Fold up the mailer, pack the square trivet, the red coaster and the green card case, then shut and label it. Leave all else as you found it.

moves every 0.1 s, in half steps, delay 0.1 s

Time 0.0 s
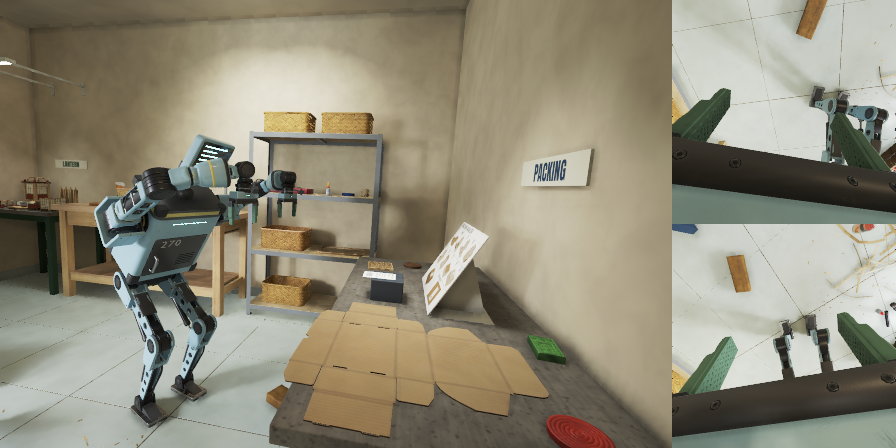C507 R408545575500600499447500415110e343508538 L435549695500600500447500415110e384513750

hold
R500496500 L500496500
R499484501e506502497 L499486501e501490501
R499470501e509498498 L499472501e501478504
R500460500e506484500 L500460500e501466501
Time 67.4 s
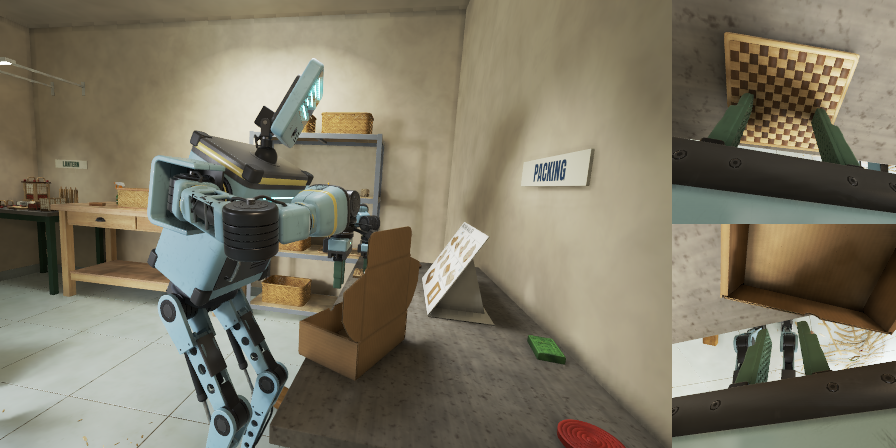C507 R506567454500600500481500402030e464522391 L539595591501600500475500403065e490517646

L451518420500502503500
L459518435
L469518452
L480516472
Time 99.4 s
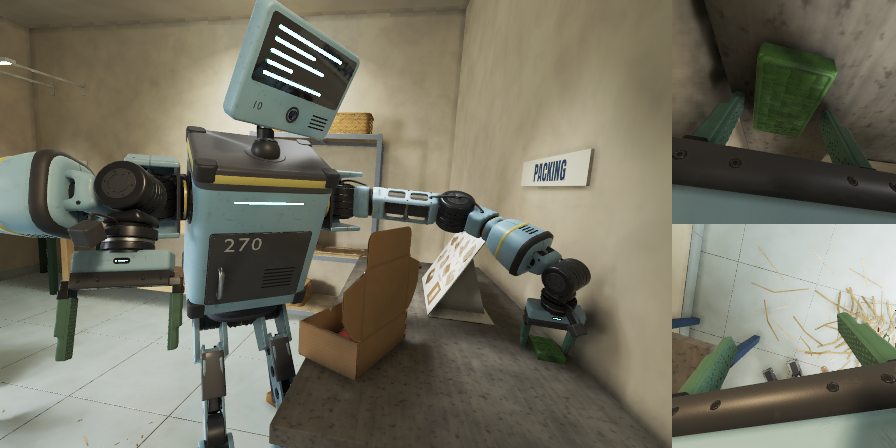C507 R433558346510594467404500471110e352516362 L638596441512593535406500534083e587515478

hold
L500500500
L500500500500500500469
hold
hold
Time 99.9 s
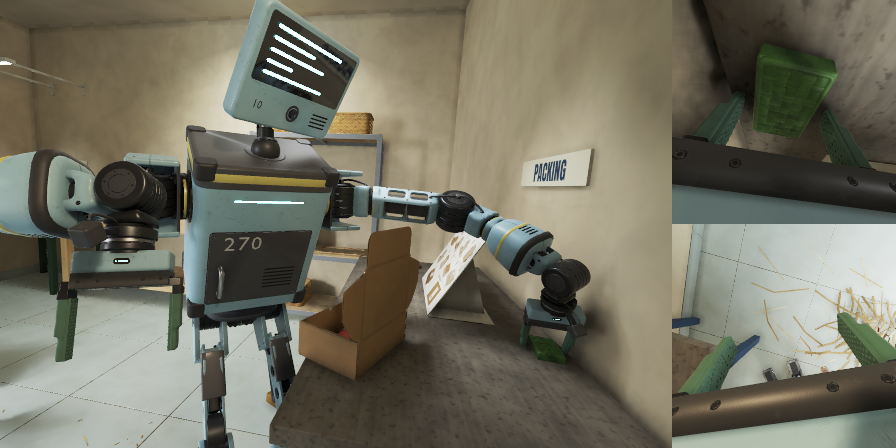C507 R433558346510594467404500471110e352516362 L638597441512593535406500534076e587515478

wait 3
L500500500500500500493
L500498500
L500494500
L499476501
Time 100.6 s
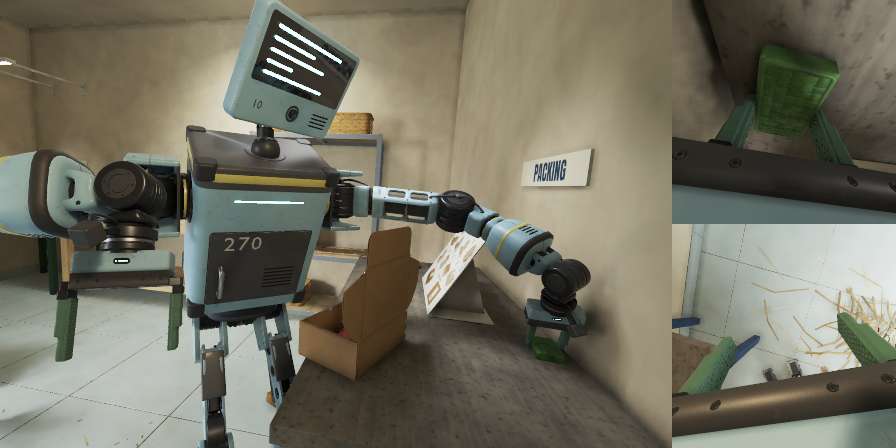C507 R433558346510594467404500471110e352516362 L638597441512593535406500534057e587515478

L497454500
L496430501
L494412503
L496398501e500452524
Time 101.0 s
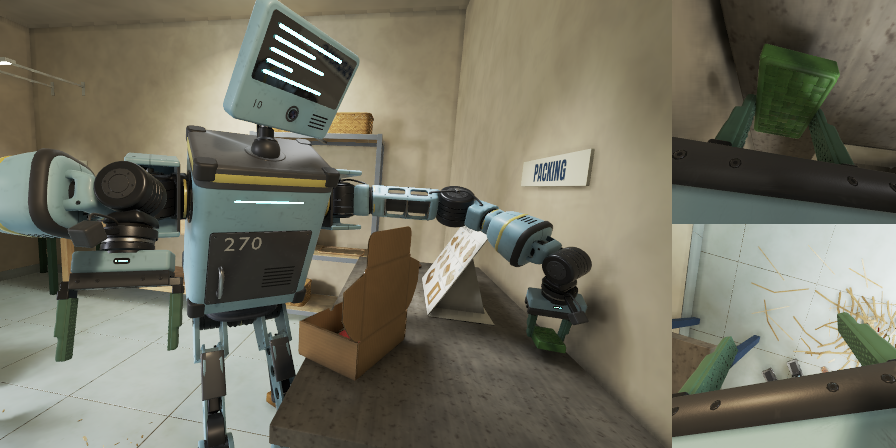C507 R433558346510594467404500471110e352516362 L637587441513593535406500534057e588511481

L496394501
L493394501
L493394501
L496390501e494458505
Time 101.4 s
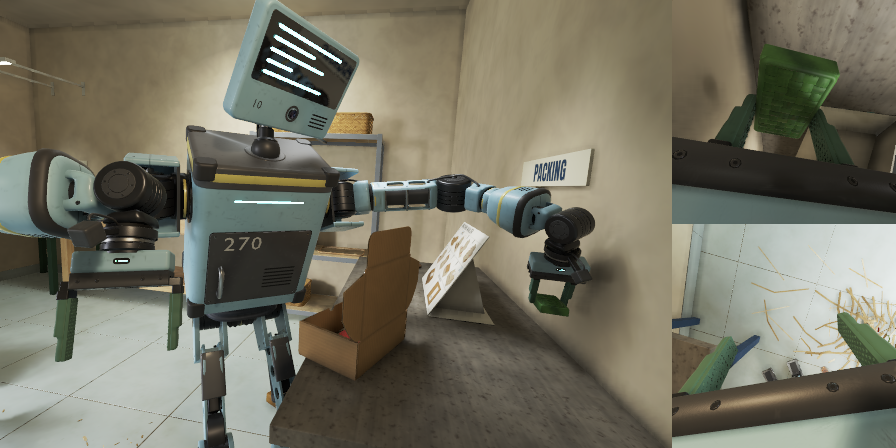C507 R433558346510594467404500471110e352516362 L636565441513593535406500534057e588501486

L494390503e491456502
L487394501e491460502
L479398503e491462505
L470398506
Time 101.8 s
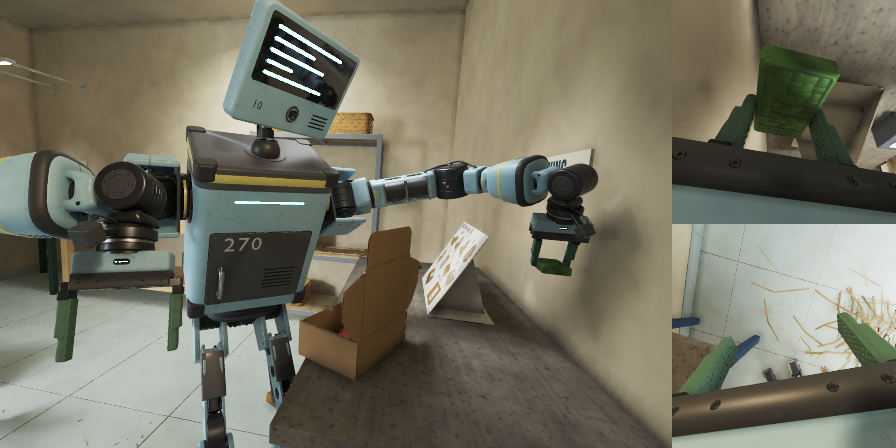C507 R433558346510594467404500471110e352516362 L634541442513593535406500534057e586493488

L461406508
L466424507e488464511
L474446505e487462507
L486472502e491476502
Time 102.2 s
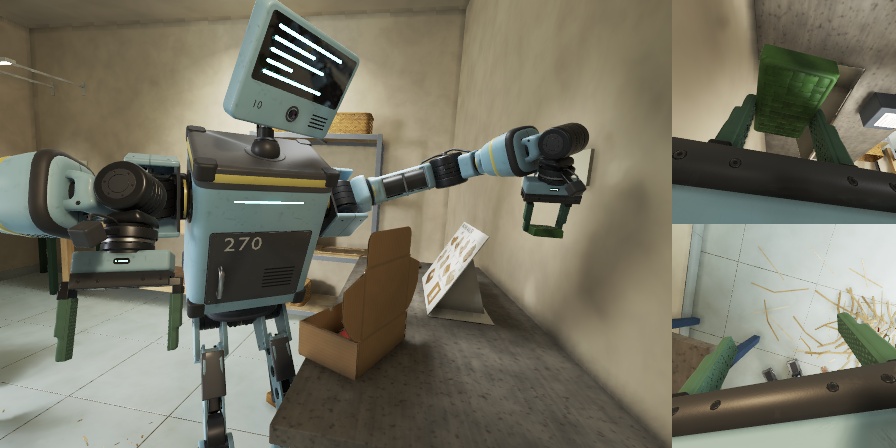C507 R433558346510594467404500471110e352516362 L627521443513593535406501534057e584485491

hold
hold
hold
B499500501
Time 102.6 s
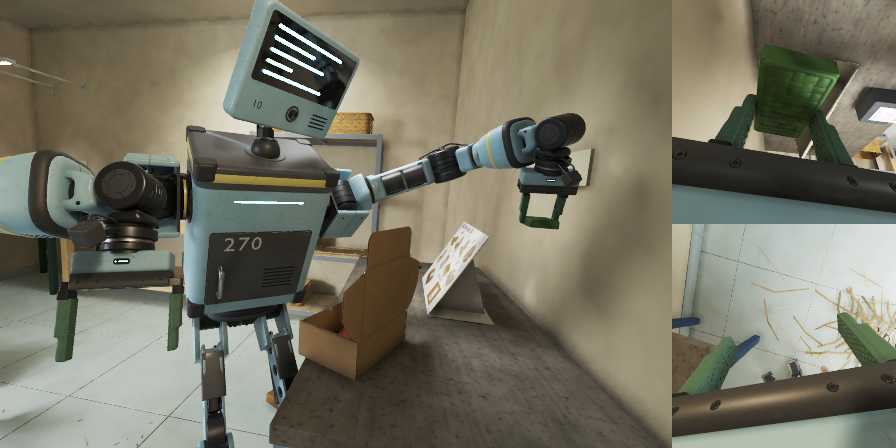C507 R433558346510594467404500471110e352516362 L625517444513593535406500534057e583482491

B493501509
B483501523
B471502539
B460503552
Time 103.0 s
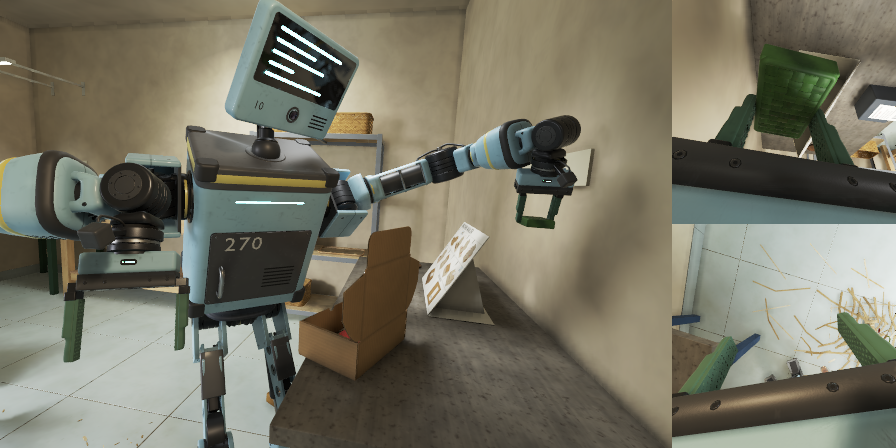C507 R436559348511594468405500468110e354516362 L625518451512592536405500531057e581481498

B452503562
B447502568
B446502570
B449502567
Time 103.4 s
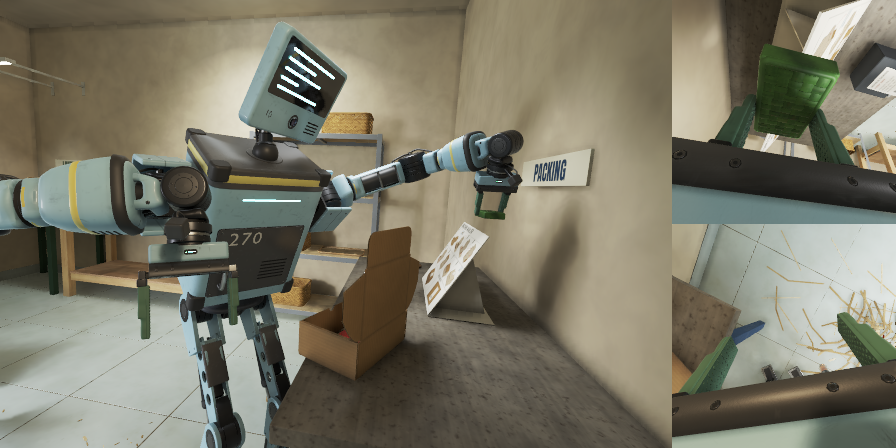C507 R450558367516594470413500451110e367516366 L618518503505593537401500513057e566482540

B455502560
B463502550
B473502536
B485501520
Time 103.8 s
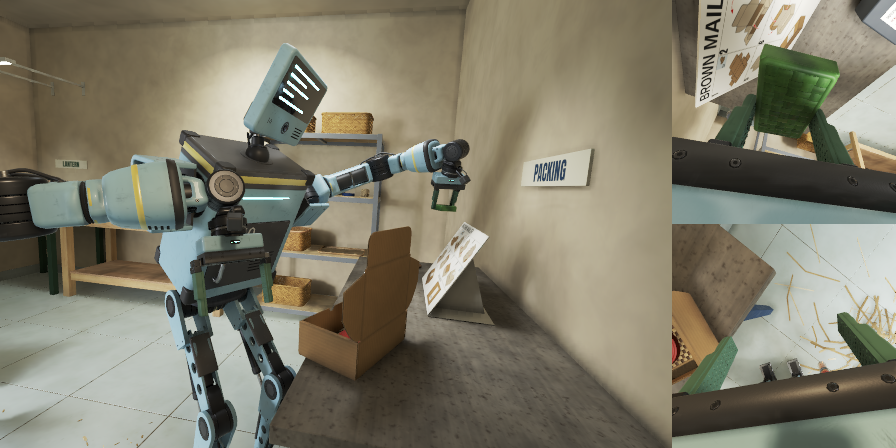C507 R460558389522594473423500436110e379516371 L600517553498593537400500495057e543482580

hold
hold
hold
hold
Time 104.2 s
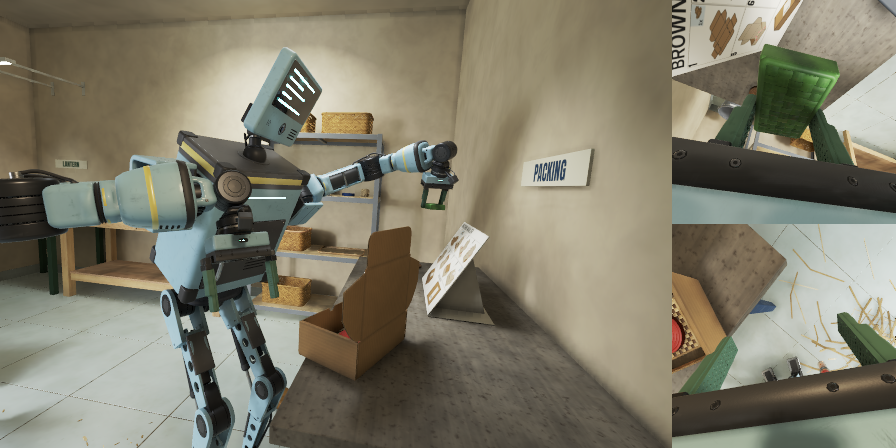C507 R462558392523594474425500434110e381516373 L596517561497593537400500491057e538482586

hold
hold
hold
hold
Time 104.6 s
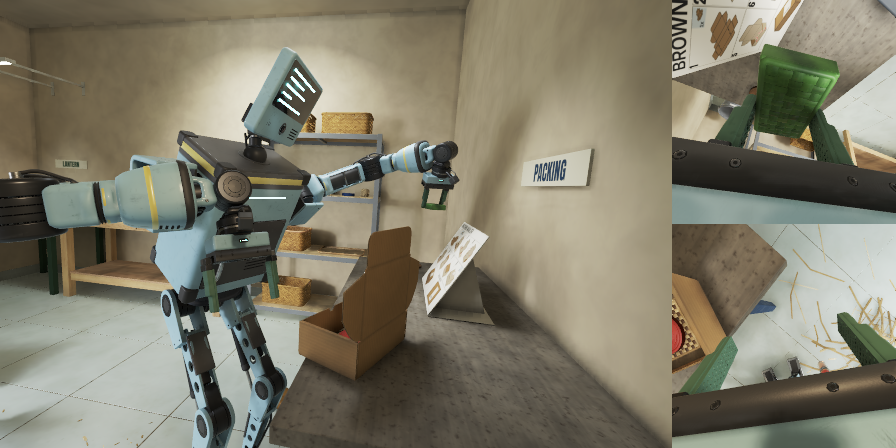C507 R462558392523594474425500434110e381516373 L596517561497593537400500491057e538482586

hold
L483506478500504500500
L464514452500508500500
L442522425500514500500e500498500
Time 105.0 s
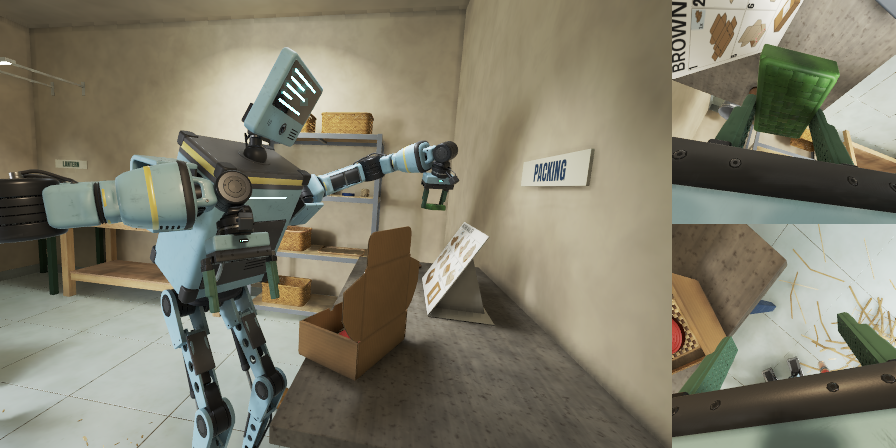C507 R462558392523594474425500434110e381516373 L595518559497593537400500492057e538482586

L426528405499516501500e502494490
L418532396499518501500e505490476
L420532395499518501500
L420532395500518500500
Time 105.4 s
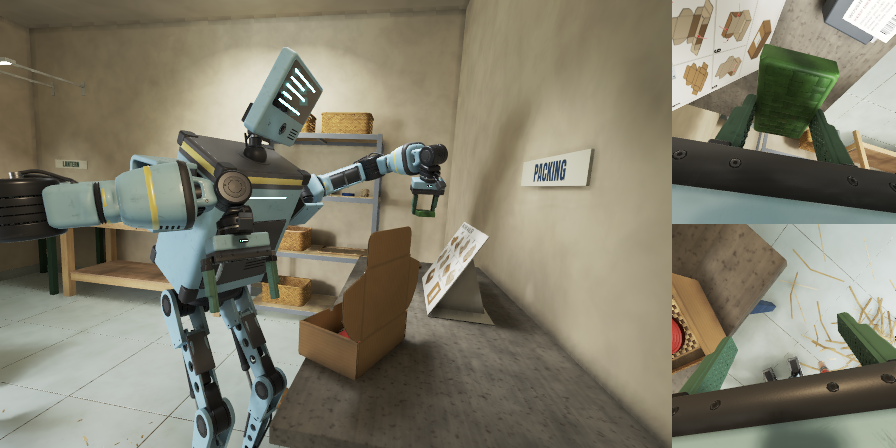C507 R462558392523594474425500434110e381516373 L580524540502593538400501504057e538481584

L418532393499520501500e511486441
L418532393500520503500e510484431
L420534395499518501500e509486421
L422540395499520501500e506490415
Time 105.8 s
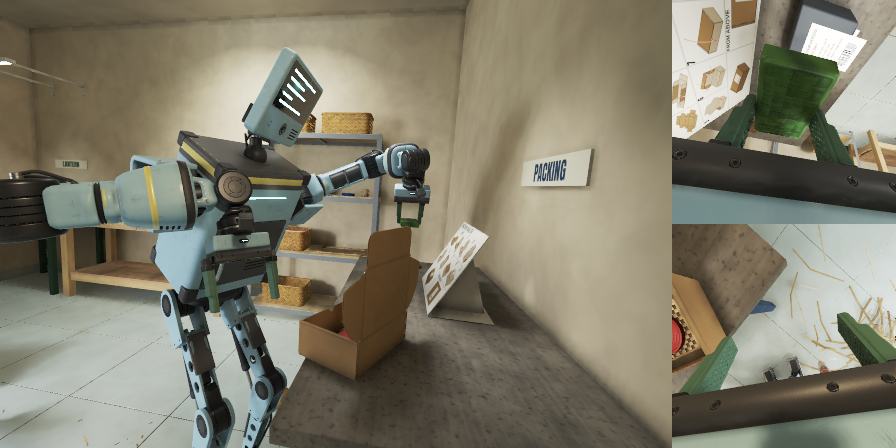C507 R462558392523594474425500434110e381516373 L562531517507593537402500519057e540478572

L428548395500522500500e505498405
L434560398500524500500e503508397
L439570398499526501500e500518397
L443572400499528501500e495526394
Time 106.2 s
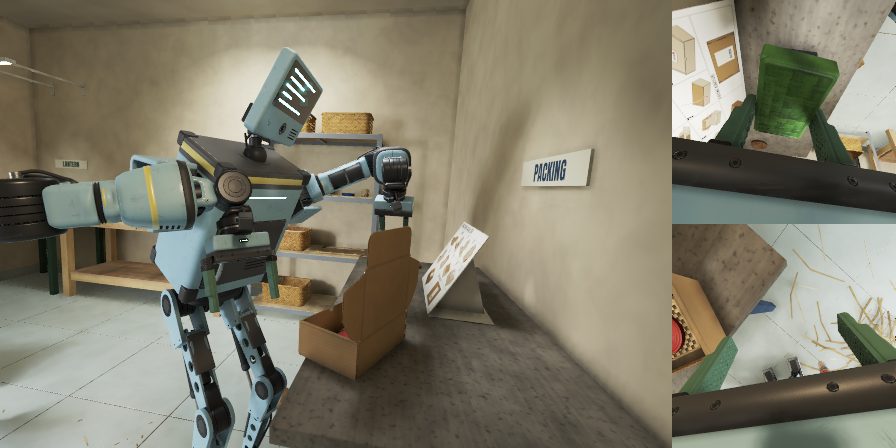C507 R462558392523594474425500434110e381516373 L547541495514592536406500534057e541477552

L443572400499528501500e488532392
L443570400500528500500e480538393
L443566397499524499500e471538391
L449548397497516500500e462532399
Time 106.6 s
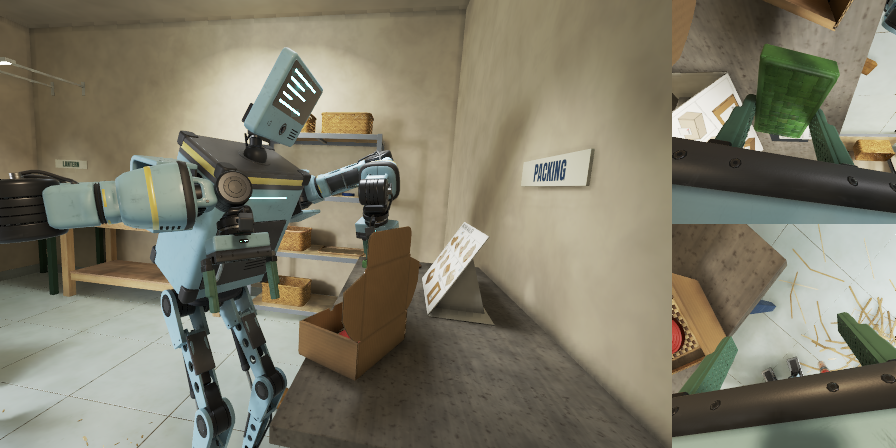C507 R462558392523594474425500434110e381516373 L534557474520592533415499553057e539484528

L453532396497510500500e455534403
L455522398e446534406
L457516401e440532411
L467530419500500500500e445540428
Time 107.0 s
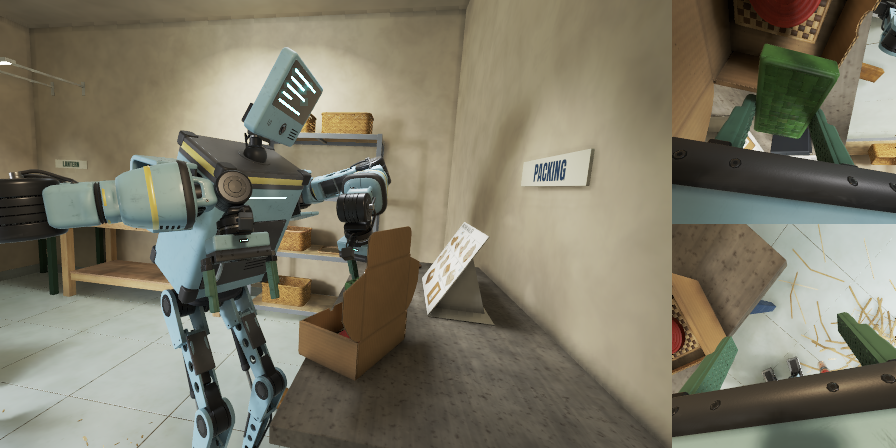C507 R462558392523594474425500434110e381516373 L523565451522593530420500560057e529492506

L476546441e456544446
L490566468e473548465
L499582490e489550483
L503574500e498544491
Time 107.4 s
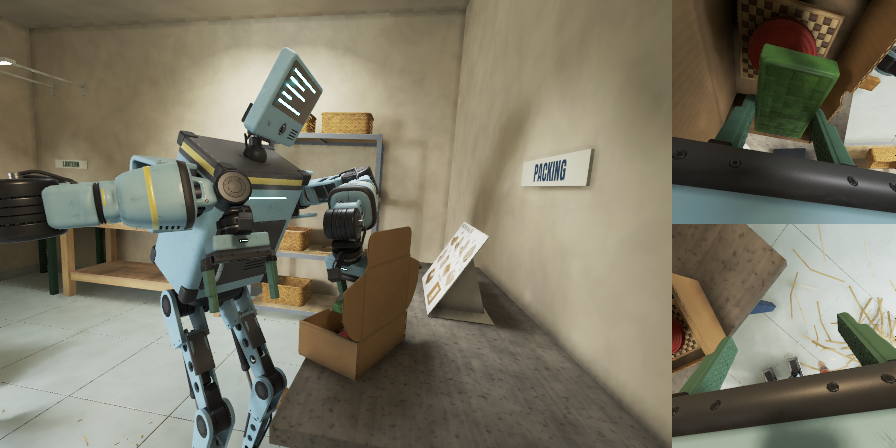C507 R462558392523594474425500434110e381516373 L517575438522593531420499560057e519501494

L501558501e497534494
L500538500
L500524500
L501510501
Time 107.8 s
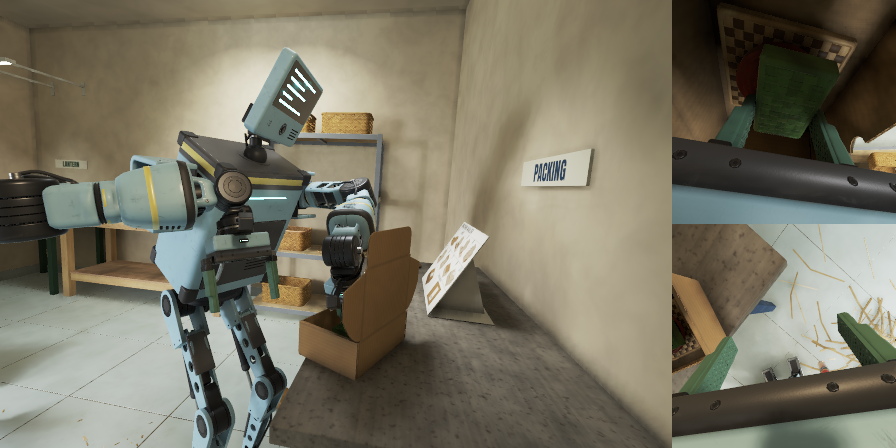C507 R462558392523594474425500434110e381516373 L517588438522593530420500560057e518509492

hold
hold
hold
R500500500500500500460 L501496499500500500521
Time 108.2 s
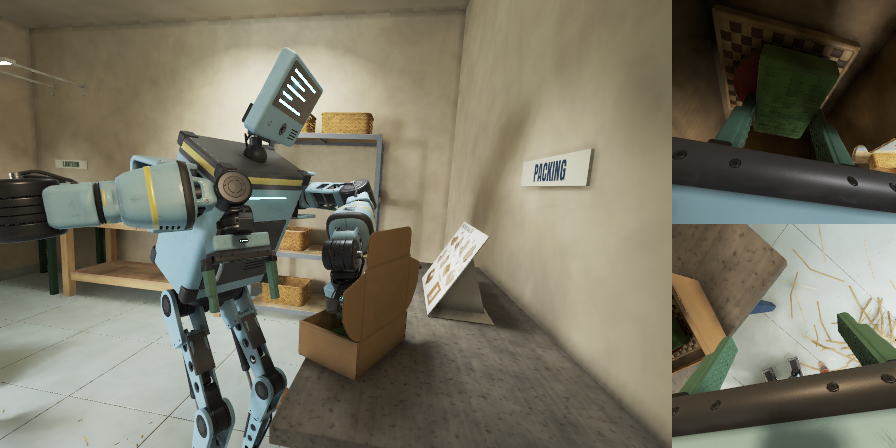C507 R462558392523594474425500434110e381516373 L517590438522593530420500560057e518510492

R500500500500500500460 L501490499
R500500500500500500460 L500460500
R500500500500500500460 L500430503
R500500500500500500468 L504412513499500501500e517438525
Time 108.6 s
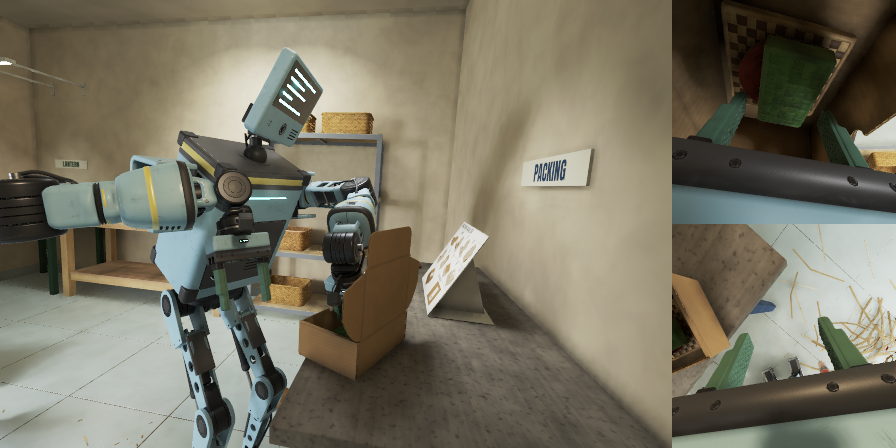C507 R462558392523594474425500434064e381516373 L518584438522593530420500560078e519508492

L509408530497500503500e532432544
L523420563491500505500e559432576
R506498503503504500500 L536438595490500509500e576440612
R531490513508516500500 L551444605482498513500e581452638
